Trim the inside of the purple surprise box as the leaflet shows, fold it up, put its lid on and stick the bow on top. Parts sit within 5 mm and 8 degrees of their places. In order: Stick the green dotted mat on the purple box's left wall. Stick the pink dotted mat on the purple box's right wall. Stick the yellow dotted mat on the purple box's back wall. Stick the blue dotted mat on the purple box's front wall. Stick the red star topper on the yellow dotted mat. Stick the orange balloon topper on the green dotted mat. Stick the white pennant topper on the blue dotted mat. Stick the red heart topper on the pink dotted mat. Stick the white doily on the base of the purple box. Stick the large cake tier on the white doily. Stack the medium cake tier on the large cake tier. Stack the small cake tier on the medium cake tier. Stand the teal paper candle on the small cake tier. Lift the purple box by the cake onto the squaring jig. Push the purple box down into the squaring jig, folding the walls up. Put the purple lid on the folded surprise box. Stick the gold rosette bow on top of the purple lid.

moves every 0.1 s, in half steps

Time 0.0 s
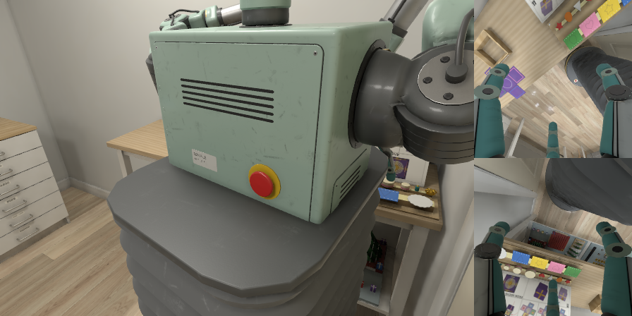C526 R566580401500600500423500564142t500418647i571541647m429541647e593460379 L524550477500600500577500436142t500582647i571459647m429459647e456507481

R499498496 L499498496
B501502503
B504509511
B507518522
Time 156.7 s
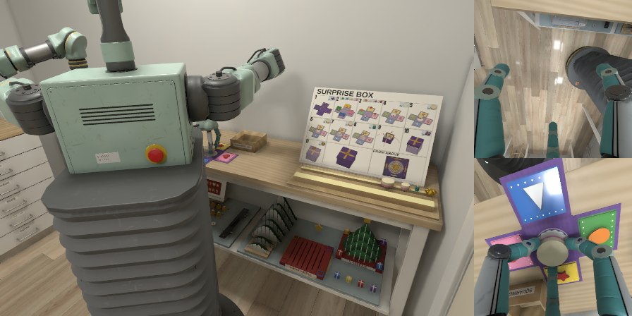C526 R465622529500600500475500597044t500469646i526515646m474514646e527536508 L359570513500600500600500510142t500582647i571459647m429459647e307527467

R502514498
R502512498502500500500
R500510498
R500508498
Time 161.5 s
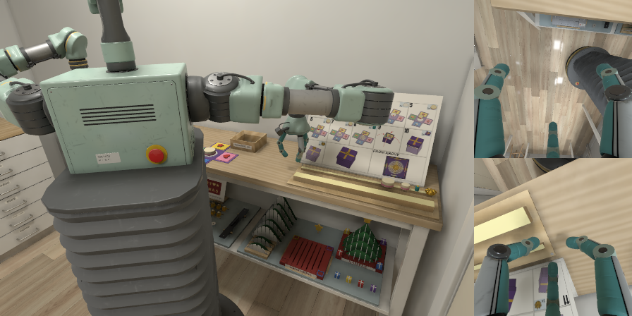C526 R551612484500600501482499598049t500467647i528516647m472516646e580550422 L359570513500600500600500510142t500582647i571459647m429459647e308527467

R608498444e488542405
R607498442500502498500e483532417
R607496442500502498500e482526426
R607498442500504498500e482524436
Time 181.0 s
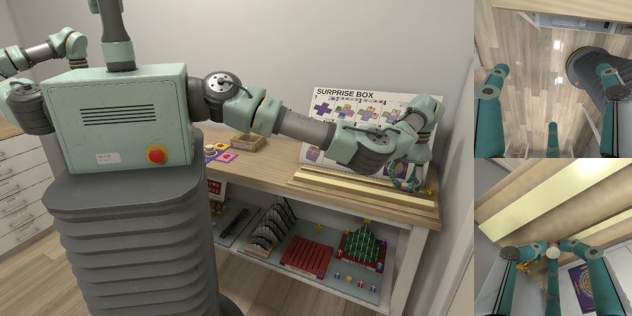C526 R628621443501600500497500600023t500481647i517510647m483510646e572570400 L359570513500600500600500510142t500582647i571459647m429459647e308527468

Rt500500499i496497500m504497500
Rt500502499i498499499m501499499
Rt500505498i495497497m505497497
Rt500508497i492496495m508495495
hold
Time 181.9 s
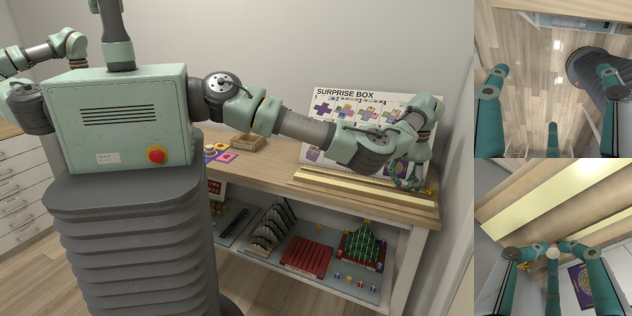C526 R627620443501600500497500600019t500483646i515509646m484509646e572570400 L359570513500600500600500510142t500582647i571459647m429459647e308527468

R452460522e499480480
R426454536e501472476
R407456544e501468476
R394466550e501470480
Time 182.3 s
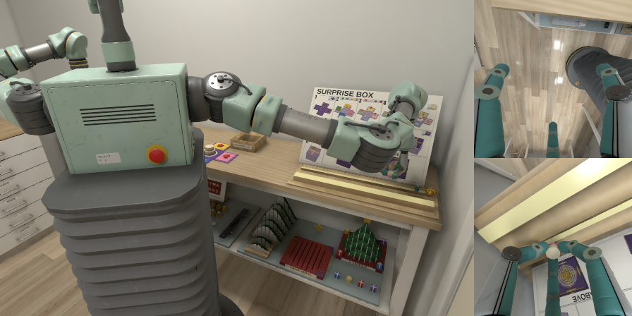C526 R618613448501600500497500600019t500483646i515509646m484509646e572565395 L359570513500600500600500510142t500582647i571459647m429459647e308527468

R388478555e505472493
R386490557e506478501
R386494557e510478515
R386496557e514476526
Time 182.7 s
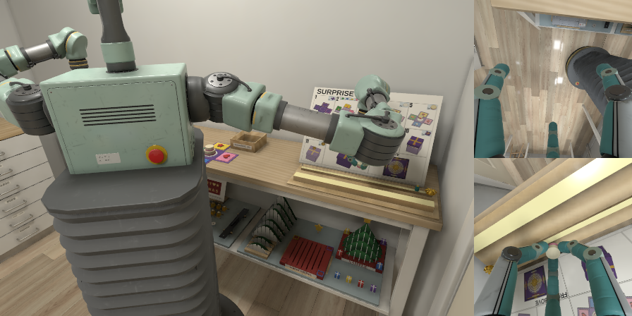C526 R595610461502600500497500600019t500483646i515509646m484509646e573561394 L359570513500600500600500510142t500582647i571459647m429459647e308527468

R384498557e517474534
R384498557500502502500e518478548
R386498555e519478556
R386496557e521474568
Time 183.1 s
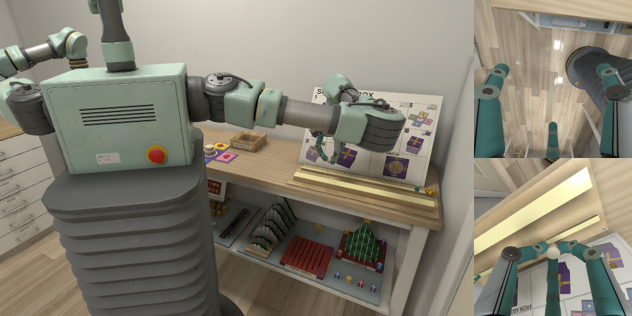C526 R574610472501600499498501600019t500483646i515509646m484509646e576556402 L359570513500600500600500510142t500582647i571459647m429459647e308527468

R386498555e520472578
R386498555e518468592
R388496555e513466603
R388496557e507462618
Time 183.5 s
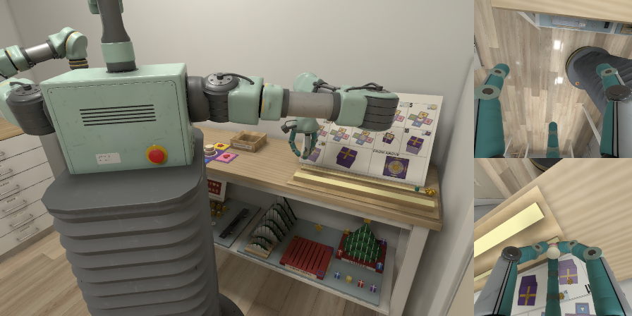C526 R555610481501600499498501600019t500483646i515509646m484509646e580550418 L359570513500600500600500510142t500582647i571459647m429459647e308527468

R388496557
R386498555
R386498555502502502500
R386496555
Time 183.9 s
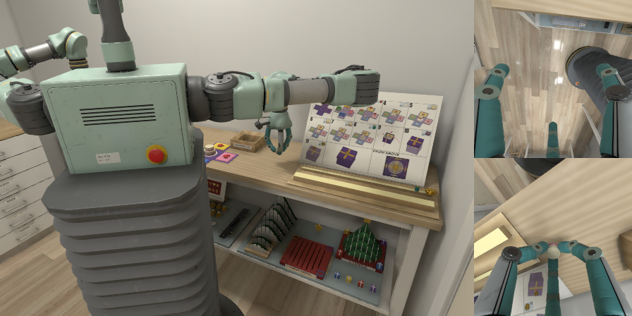C526 R532610494501600499498501600019t500483646i515509646m484509646e579543443 L359570513500600500600500510142t500582647i571459647m429459647e308527468

R388496557
R386496557500500502500e442462641
R386498557e431464636
R388498555e422468627
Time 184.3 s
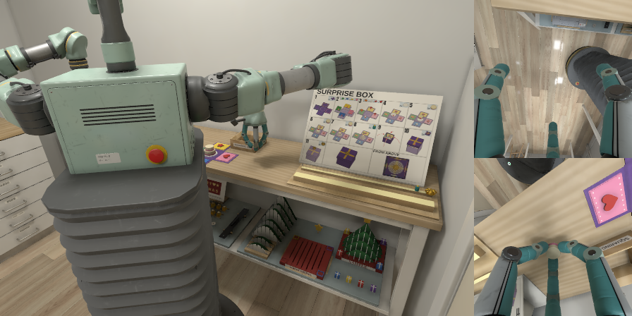C526 R513610504501600499499501600019t500483646i515509646m484509646e569536470 L359570513500600500600500510142t500582647i571459647m429459647e308527467

R388498555
R388498555
R388498555i493495497
R388496555
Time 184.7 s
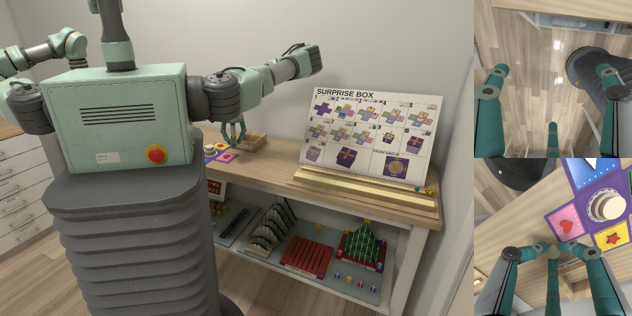C526 R490610517501600499499501600019t500483646i515509646m485509646e552531491 L359570513500600500600500510142t500582647i571459647m429459647e308527467

R390498555
R400502549502502502500
R413506544
R437510530
